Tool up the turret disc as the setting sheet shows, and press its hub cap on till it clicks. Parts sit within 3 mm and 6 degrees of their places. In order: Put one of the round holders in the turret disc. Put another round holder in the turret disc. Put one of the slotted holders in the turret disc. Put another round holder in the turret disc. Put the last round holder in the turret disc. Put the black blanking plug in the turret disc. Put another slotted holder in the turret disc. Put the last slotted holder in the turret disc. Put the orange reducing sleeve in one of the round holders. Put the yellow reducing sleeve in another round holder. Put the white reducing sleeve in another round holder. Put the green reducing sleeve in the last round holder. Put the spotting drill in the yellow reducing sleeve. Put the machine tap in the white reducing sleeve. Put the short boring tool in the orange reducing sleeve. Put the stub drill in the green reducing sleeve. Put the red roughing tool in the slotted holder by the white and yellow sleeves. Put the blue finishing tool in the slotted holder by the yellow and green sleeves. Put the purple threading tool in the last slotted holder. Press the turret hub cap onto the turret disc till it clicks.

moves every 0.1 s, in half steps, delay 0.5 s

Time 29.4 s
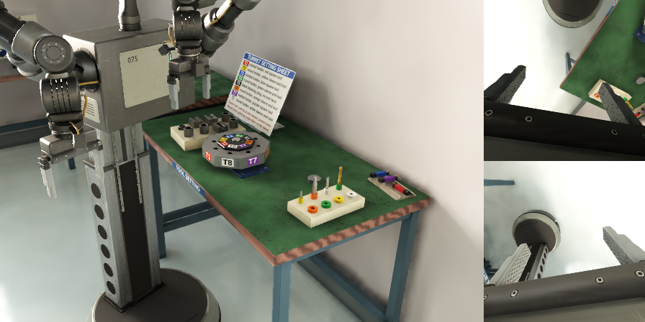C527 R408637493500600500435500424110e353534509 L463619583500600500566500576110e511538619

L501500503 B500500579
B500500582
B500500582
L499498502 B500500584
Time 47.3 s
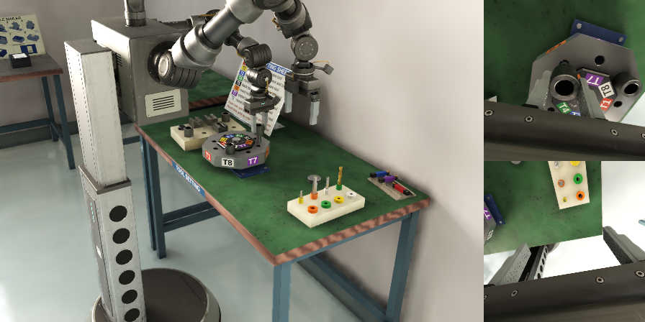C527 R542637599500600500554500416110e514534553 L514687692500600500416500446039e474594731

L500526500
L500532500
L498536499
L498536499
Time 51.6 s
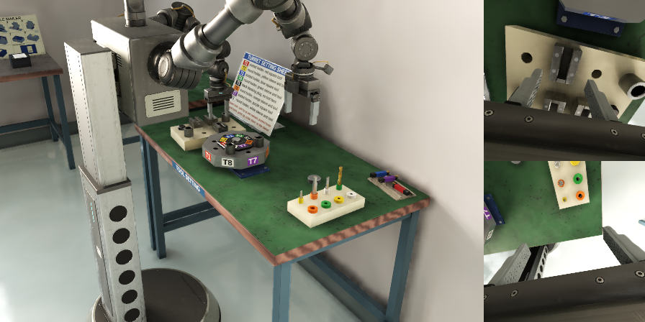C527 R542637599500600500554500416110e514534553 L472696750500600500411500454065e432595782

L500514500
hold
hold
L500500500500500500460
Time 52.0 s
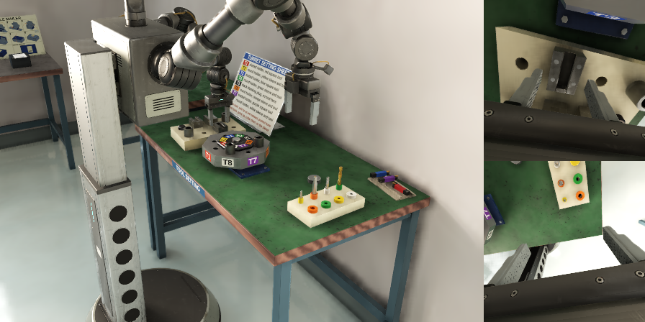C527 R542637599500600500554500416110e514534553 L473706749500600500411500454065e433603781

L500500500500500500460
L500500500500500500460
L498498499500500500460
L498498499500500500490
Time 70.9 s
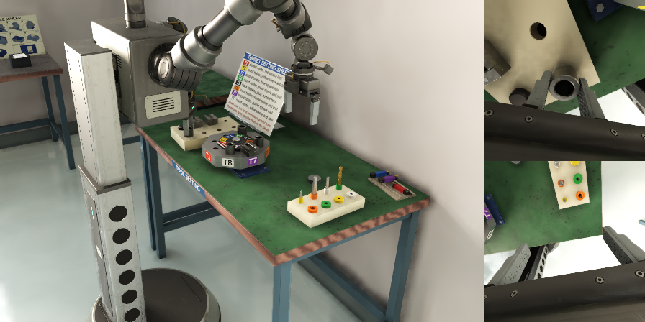C527 R542637599500600500554500416110e513534553 L440707734500600500475500403039e423611786

L593450418e610452420
L594464403e612462408
L584476400e600474406
L565492410e579492419
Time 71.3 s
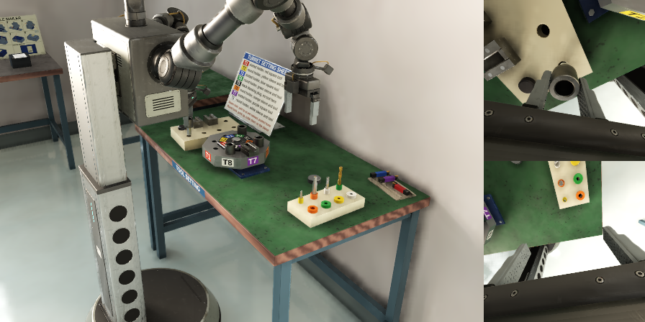C527 R542637599500600500554500416110e514534553 L443693732500600500475500403039e430596783

L546508429e559508431
L524518458
L511522483
L504514497
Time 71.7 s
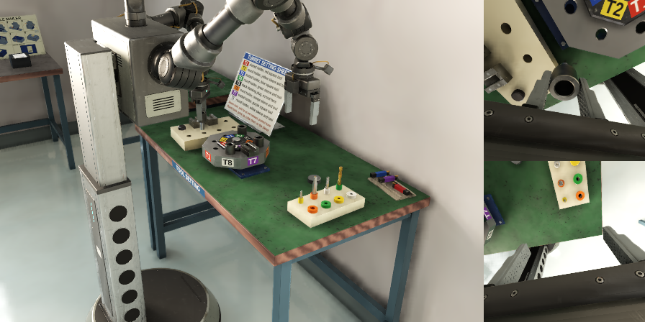C527 R543637599500600500554500416110e514534553 L461684716499600500475500403039e452588766

hold
hold
hold
L499508502
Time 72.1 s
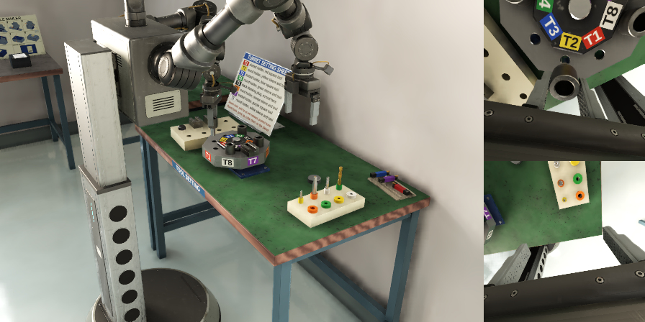C527 R542637599500600500554500416110e514534553 L469685704500600500475500403039e460590757

L500516504
L500520504
L501520503
L500526500
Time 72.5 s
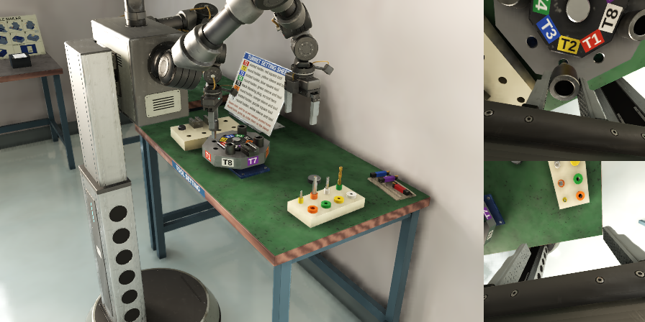C527 R542637599500600500554500416110e514534553 L469687703500600500475500403039e460592757

L500532500
L500538500
L498536499
L500526500
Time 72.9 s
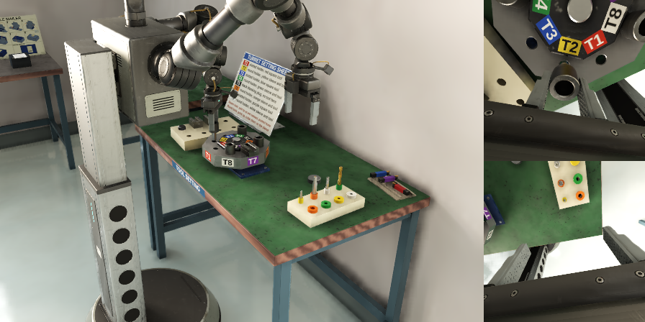C527 R542637599500600500554500416110e514534553 L469690704500600500475500403039e460594757

L500514500
L500506500
hold
hold
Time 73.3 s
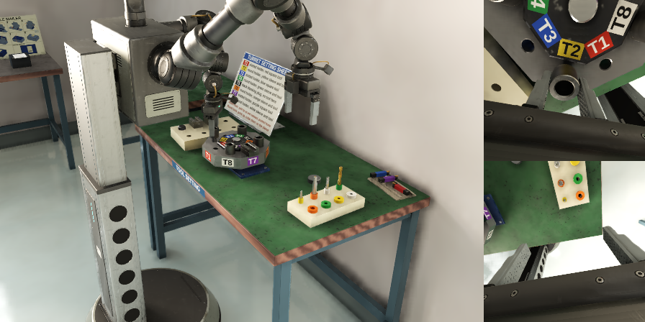C527 R542637599500600500554500416110e514534553 L469696704500600500475500403039e460600757

hold
L498500499500500500514
hold
hold
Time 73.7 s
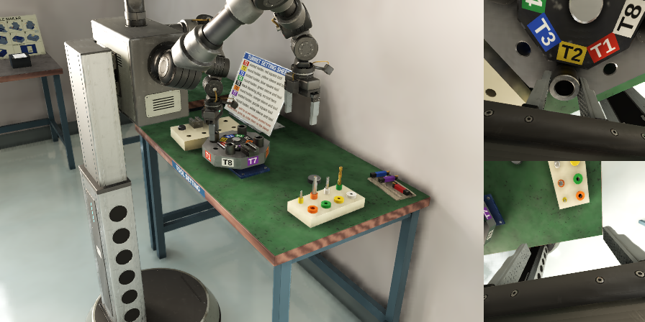C527 R542637599500600500554500416110e514534553 L469700704500600500475500403039e460603757

L500500500
L500492500
L500480500
L496462507500498500500
L486448518500496500500
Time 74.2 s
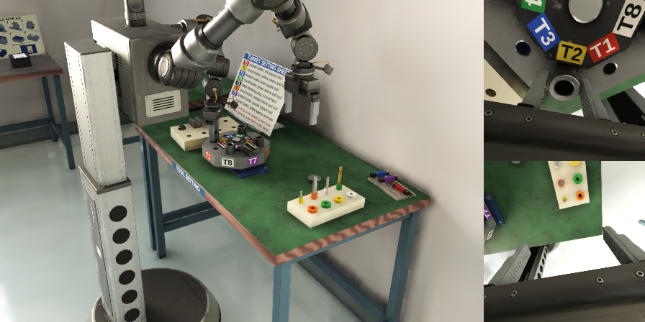C527 R542637599500600500554500416110e514534553 L469700704500600500475500403052e460603757

L470448540500490500500
L445464570500484500500e440466566
L425484596500476500500e411482591
L416500607500470500500e391494599
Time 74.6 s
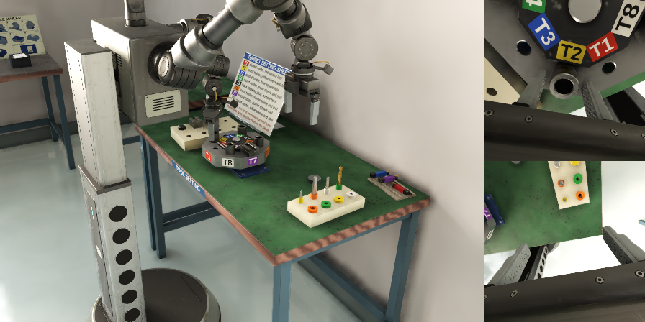C527 R542637599500600500554500416110e514534553 L469699704500600500475500403053e460602757

L413506613500466500500e374500597
L414510611500466500500
L416512607500468500500
L419518602499470502500
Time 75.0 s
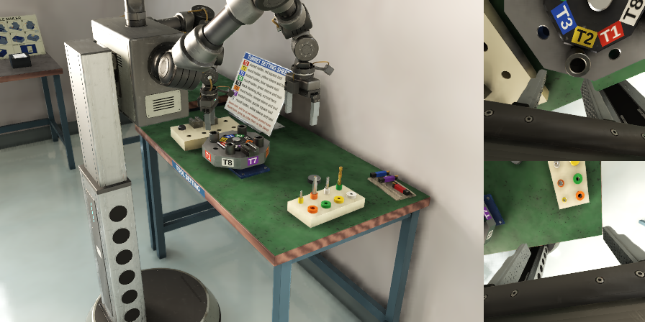C527 R543638599500600500554500416110e514534553 L464690711500600500482500402053e454594765

L428524589502476501500
L445534570502484501500
L464536547502490501500
L485532524
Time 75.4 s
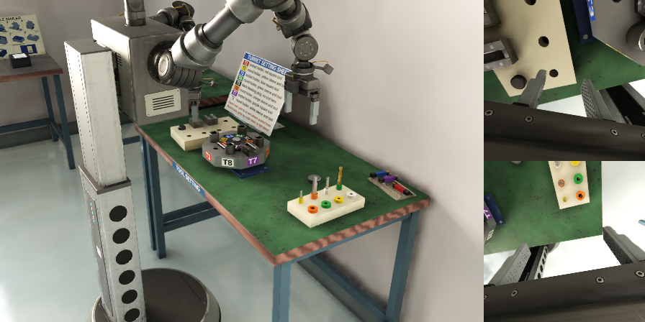C527 R542637599500600500554500416110e514533553 L447690733501600500504500400053e429594784

L497522505
hold
hold
hold
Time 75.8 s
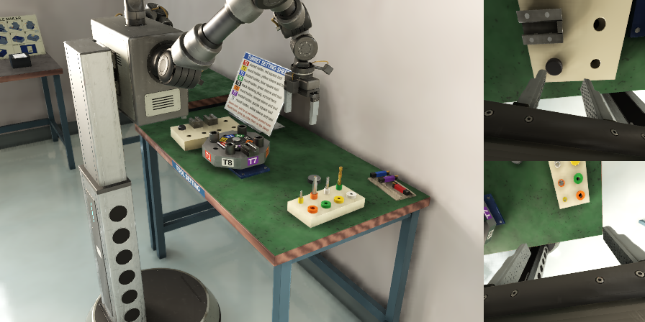C527 R542637599500600500554500416110e514534553 L432695750500600500520500402053e400598794

L500514500e506502501
L501530498
L502542496
L502544496
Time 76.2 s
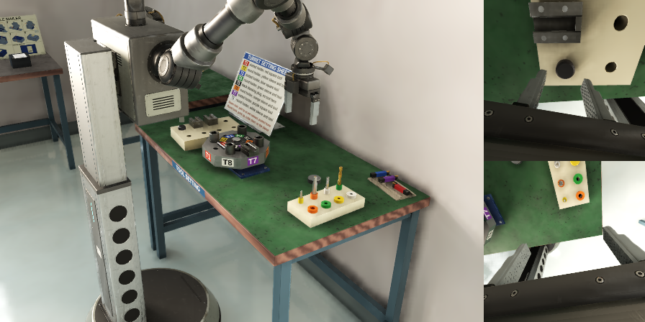C527 R543637599500600500554500416110e514534553 L430700753500600500522500403053e396601794

L501538498
L500526500
hold
hold
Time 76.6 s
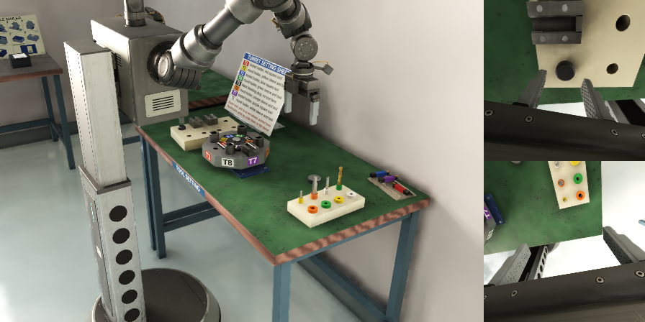C527 R542637599500600500554500416110e514534553 L430703753500600500522500402053e397602794

hold
L500500500500500500460
L500500500500500500460
L498500499500500500460
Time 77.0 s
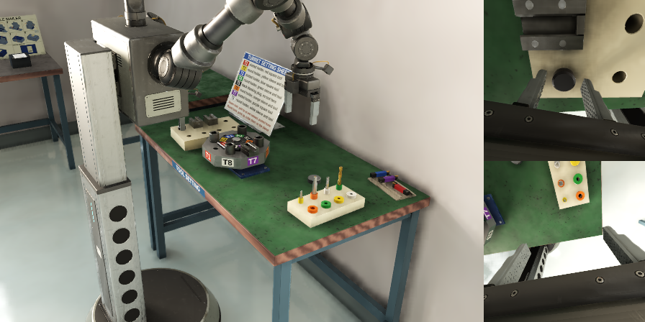C527 R542637599500600500554500416110e514534553 L431710753500600500522500403053e399608794

L498500499500500500464
hold
hold
hold
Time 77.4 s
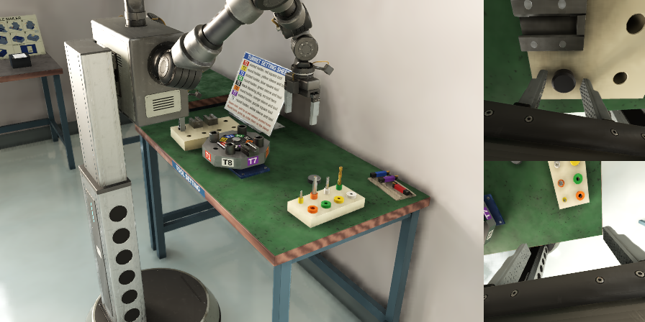C527 R542637599500600500554500416110e514534553 L431710753500600500522500403043e399608794

hold
L500482500
L500462500
L503438499
L510424494
L539420478500496500500e548442494
L576424459500492500500e595438478
